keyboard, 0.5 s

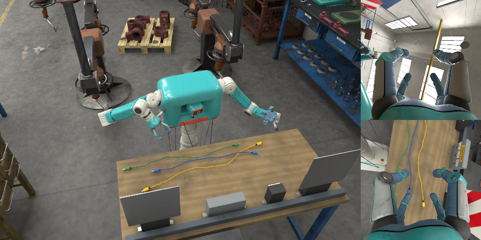R -121 1189 1151, 57 80 -18, -28 -2 -96, 65, tips 0 -39 123, 39 0 123, 0 39 123, -39 0 123. L 512 1176 1281, -48 -64 -60, 80 -3 -61, 66, tips 0 40 123, 40 0 123, 0 -40 123, -40 0 123. Base. Camera 2374, -1 69 73, 100 2 0

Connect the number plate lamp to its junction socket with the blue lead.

R> a13 f51 s14 e6 j9 x1 L> d1 f48 s41 i34 e7 j33
